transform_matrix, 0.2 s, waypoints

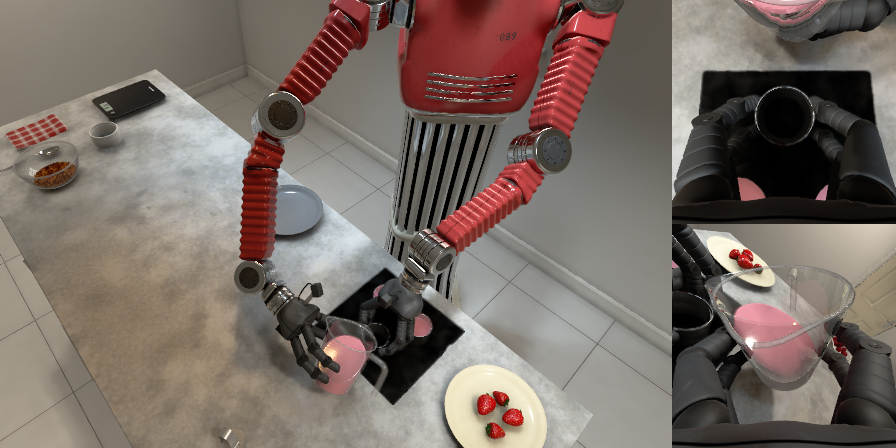R 677 -288 99, 59 74 -32, 74 -34 58, 87, tips 18 -51 147, 18 52 147, -18 48 147, -18 -48 147. L 590 -206 32, 41 -42 -81, -72 -69 0, 48, tips 19 32 146, 18 -32 147, -18 -31 146, -18 33 146. Camera 1075 -281 936, -67 -2 -74, -4 100 1
right matrix: -0.324 0.738 0.592 0.677 0.581 -0.338 0.740 -0.288 0.747 0.584 -0.319 0.099; gripper: 0.087; thumb: 0.018 -0.051 0.147; index: 0.018 0.052 0.147; middle: -0.018 0.048 0.147; ring: -0.018 -0.048 0.147
left matrix: 0.563 -0.720 0.406 0.590 -0.584 -0.694 -0.422 -0.206 0.585 0.000 -0.811 0.032; gripper: 0.048; thumb: 0.019 0.032 0.146; index: 0.018 -0.032 0.147; middle: -0.018 -0.031 0.146; ring: -0.018 0.033 0.146

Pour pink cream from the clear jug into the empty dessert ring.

right matrix: -0.336 0.727 0.599 0.667 0.592 -0.332 0.734 -0.272 0.732 0.602 -0.319 0.094; gripper: 0.073; thumb: 0.018 -0.035 0.147; index: 0.018 0.026 0.145; middle: -0.018 0.024 0.145; ring: -0.018 -0.023 0.145
left matrix: 0.561 -0.720 0.408 0.590 -0.584 -0.694 -0.422 -0.205 0.587 -0.001 -0.810 0.031; gripper: 0.034; thumb: 0.019 0.023 0.144; index: 0.018 -0.017 0.143; middle: -0.018 -0.017 0.143; ring: -0.018 0.017 0.143
